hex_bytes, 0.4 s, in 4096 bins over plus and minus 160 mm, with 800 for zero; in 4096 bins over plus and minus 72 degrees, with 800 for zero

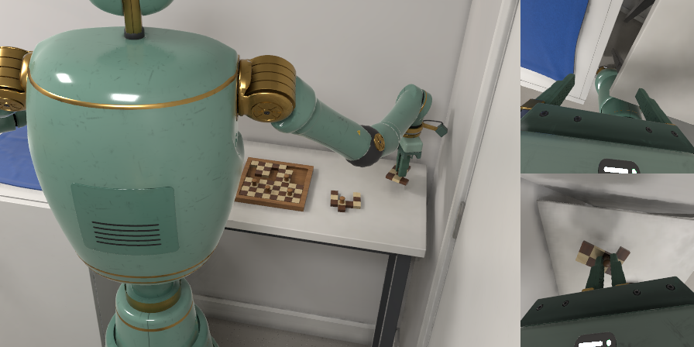R 406 1055 1472, 0 100 0, 14 0 -99, 13. L -385 1046 1454, 0 100 0, 100 0 -3, 110. Base. Camera 1119, 2 59 81, 100 -3 0

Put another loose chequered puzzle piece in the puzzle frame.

7B67EC8037FF7FD78FFF2800800800800800800000800800800
